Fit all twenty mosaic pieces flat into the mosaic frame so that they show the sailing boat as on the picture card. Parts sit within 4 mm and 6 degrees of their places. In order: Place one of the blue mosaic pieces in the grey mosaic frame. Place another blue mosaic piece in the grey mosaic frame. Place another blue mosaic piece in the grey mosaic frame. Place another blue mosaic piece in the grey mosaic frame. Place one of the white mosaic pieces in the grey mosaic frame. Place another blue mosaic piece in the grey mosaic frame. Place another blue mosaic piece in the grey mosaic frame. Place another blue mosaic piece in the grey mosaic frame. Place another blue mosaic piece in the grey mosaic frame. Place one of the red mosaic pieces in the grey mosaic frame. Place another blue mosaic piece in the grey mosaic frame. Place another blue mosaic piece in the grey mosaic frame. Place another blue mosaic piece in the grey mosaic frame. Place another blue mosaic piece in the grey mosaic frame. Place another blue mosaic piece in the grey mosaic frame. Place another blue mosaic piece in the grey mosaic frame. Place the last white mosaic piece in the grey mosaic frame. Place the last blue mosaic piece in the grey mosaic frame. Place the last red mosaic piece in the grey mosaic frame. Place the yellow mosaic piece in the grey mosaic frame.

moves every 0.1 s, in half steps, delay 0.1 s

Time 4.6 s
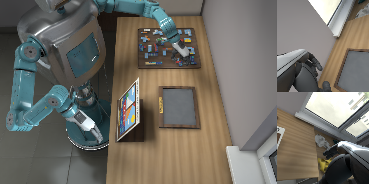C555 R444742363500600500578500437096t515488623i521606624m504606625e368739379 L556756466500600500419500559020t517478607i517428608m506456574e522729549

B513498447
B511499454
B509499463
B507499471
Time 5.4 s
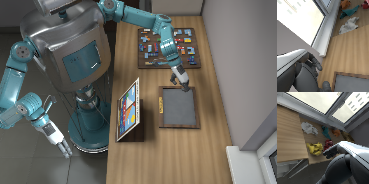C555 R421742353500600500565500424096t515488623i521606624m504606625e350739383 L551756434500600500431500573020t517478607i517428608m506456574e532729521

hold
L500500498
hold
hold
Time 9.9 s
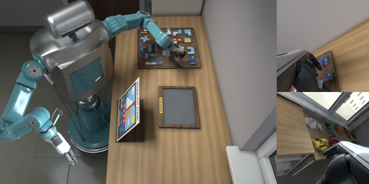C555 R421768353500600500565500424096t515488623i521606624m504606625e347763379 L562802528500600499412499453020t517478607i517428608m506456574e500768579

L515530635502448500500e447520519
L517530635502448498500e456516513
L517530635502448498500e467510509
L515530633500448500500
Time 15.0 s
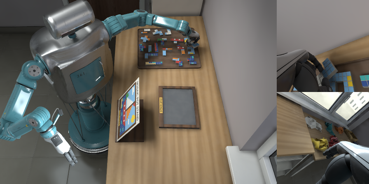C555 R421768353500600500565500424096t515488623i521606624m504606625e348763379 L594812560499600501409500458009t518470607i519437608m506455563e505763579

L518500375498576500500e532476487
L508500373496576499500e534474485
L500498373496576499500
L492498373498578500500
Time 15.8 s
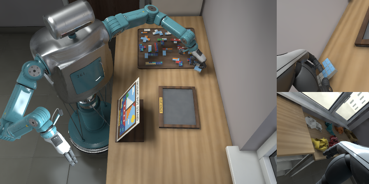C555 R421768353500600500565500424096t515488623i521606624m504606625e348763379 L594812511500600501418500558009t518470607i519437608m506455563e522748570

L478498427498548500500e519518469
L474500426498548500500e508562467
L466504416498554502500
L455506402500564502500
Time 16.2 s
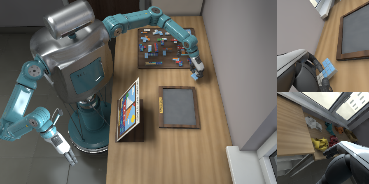C555 R421768353500600500565500424096t515488623i521606624m504606625e348763379 L588812495500600501444500583009t518470607i519437608m506455563e525756562

L448510396500570500500
L448516404498570500500
L456518424498562500500
L468516450500544500500
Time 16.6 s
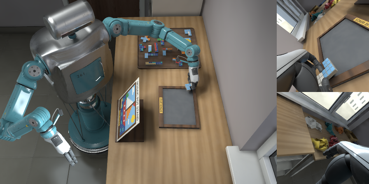C555 R421768353500600500565500424096t515488623i521606624m504606625e348763379 L578815474500600500490500600009t518470607i519437608m506455563e528767546

L481510473500524500500
L494504490500510500500
L498500498
hold
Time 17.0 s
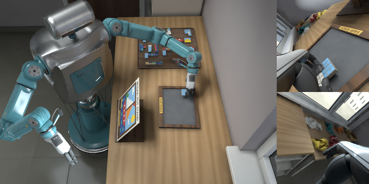C555 R421768353500600500565500424096t515488623i521606624m504606625e348763379 L575817469500600500507500600009t518470607i519437608m506455563e529769542

hold
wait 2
L502504500498498500500
L504506501498496500500
L504508501
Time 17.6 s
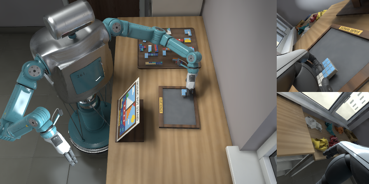C555 R421768353500600500565500424096t515488623i521606624m504606625e348763379 L575817469500600500506500600009t518470607i519437608m506455563e528769542

L502508500
L500508500
L500510500
L500512500
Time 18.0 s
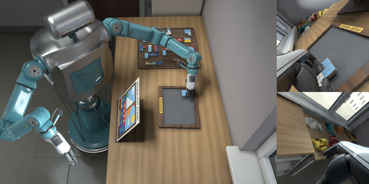C555 R421768353500600500565500424096t515488623i521606624m504606625e348763379 L575819469500600499505501600009t518470607i519437608m506455563e528770542

L500512500
L500510500
L502510500
hold
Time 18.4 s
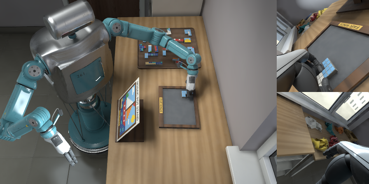C555 R421768353500600500565500424096t515488623i521606624m504606625e348763379 L575821469500600499505501600009t518470607i519437608m506455563e528771541

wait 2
Lt500496499i501505498
L500502500t499500500i500501500
Lt500501500i500499500
Lt500502500i500498500
Lt500503500i500497500
Lt500503500i500497500
Lt499505500i499495500m500501504
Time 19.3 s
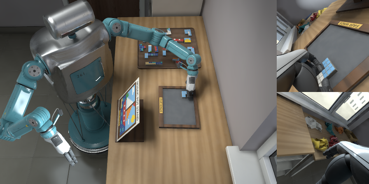C555 R421768353500600500565500424096t515488623i521606624m504606625e348763379 L576822469500600499505501600013t518473607i519435608m506455563e528771541

Lt499503500m500502507
Lt499502500m500502508
Lm500500506
Li499500499m500499505
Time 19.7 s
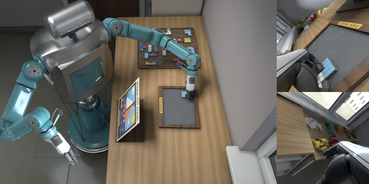C555 R421768353500600500565500424096t515488623i521606624m504606625e348763379 L575822469500600499505501600017t517476606i518430608m506458570e528771541

L502498502t499500500
L502490502
L500478500
L496472507
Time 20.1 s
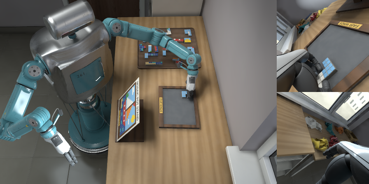C555 R421768353500600500565500424096t515488623i521606624m504606625e348763379 L576821470500600500505500600017t517476606i517430607m506456574e528770542

L495474521500498500500
L488480551500496500500
L479486583500496500500
L473490592500496500500e480438596
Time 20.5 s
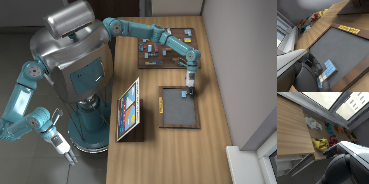C555 R421768353500600500565500424096t515488623i521606624m504606625e348763379 L574816477501600500503500600017t516476606i517430607m506456574e526765554

L474494578e484430578
L478498563502498502500e485438558
L479502557e480464545
L475502558500498502500e463502545
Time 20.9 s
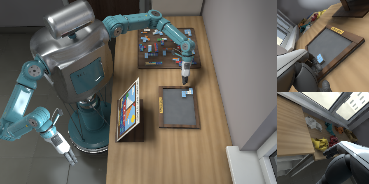C555 R421768353500600500565500424096t515488623i521606624m504606625e347763379 L569815493501600500501500600017t516476606i517430607m506456574e522752568

L468502571500496502500e444534549
L465502580
L461500590502496500500
L450502602502494500500
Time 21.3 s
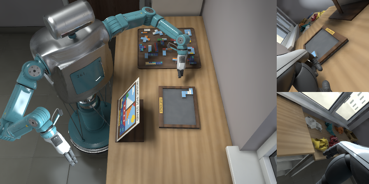C555 R421768353500600500565500424096t515488623i521606624m504606625e347763379 L562815508500600499499501600017t516476606i517430607m506456574e508760578

L440502611502494500500
L432502612502494502500e393516547
L429502607502494502500
L426502602502494502500
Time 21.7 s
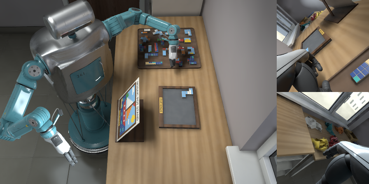C555 R421768353500600500565500424096t515488623i521606624m504606625e348763379 L549815530501600500494501600017t516476606i517430607m506456574e485765588

L420502599502494502500e389524512
L414502597502494500500e386534497
L409504592500494500500e389534485
L406510587500496502500e396524480
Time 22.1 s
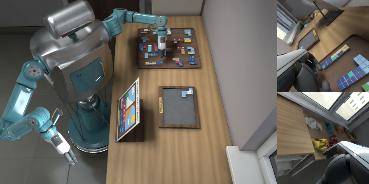C555 R421768353500600500565500424096t515488623i521606624m504606625e348763379 L532814551501600500489500599017t516476606i517430607m506456574e461770589

L410518580502496502500e407520475
L417524569502496502500e421510476
L433524550499496504500
L454520533
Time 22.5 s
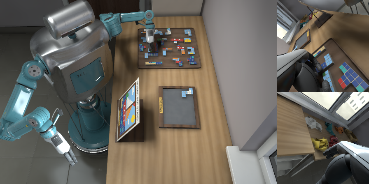C555 R421768353500600500565500424096t515488623i521606624m504606625e347763379 L514817568501600500486500599017t516476606i517430607m506456574e444772584

L476514517500498502500
L490508506
hold
hold
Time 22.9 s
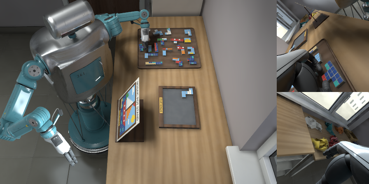C555 R421768353500600500565500424096t515488623i521606624m504606625e347763379 L510820571500600500485500599017t516476606i517430607m506456574e441772583

hold
L502506498
L502512498
L502516498
L500518498
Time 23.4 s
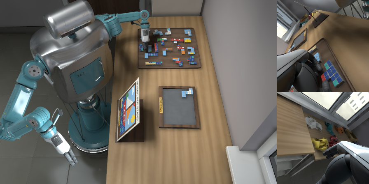C555 R421768353500600500565500424096t515488623i521606624m504606625e347763379 L510822571500600500485500599017t516476606i517430607m506456574e441773583

L500512500
hold
hold
hold
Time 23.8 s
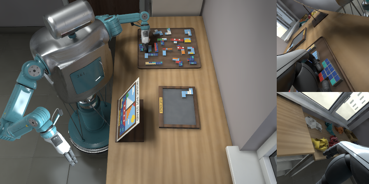C555 R421768353500600500565500424096t515488623i521606624m504606625e347763379 L510824571500600500485500599017t516476606i517430607m506456574e442774582

Lt501495500i501505500
hold
hold
Li500505500
Lt500499500
